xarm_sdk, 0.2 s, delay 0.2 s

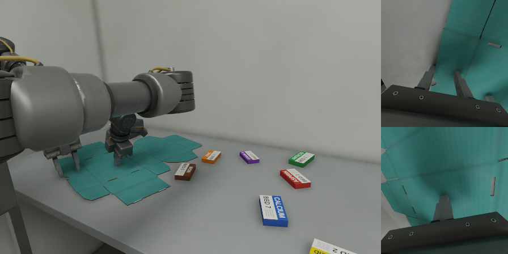R 567 11 16, 17 37 -91, -35 -84 -41, 0. L 455 130 15, 8 -3 -100, 91 -41 9, 46. Base. Camera -77 -608 403, 86 42 -29, 43 -90 -4
right.set_servo_cartesian([566.8, 11.3, 16.2, -155.8, -0.8, -22.9])
right.set_gripper_position(0)
left.set_servo_cartesian([454.7, 129.7, 14.8, 175.1, -0.3, 66.0])
left.set_gripper_position(358)
base.move(0.0, 0.0, 0.0)

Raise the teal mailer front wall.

right.set_servo_cartesian([565.3, 12.5, 8.3, -156.2, -0.1, -22.6])
right.set_gripper_position(8)
left.set_servo_cartesian([463.4, 126.5, 38.5, 161.6, 0.0, 66.4])
left.set_gripper_position(349)
base.move(0.1, 0.0, 0.0)
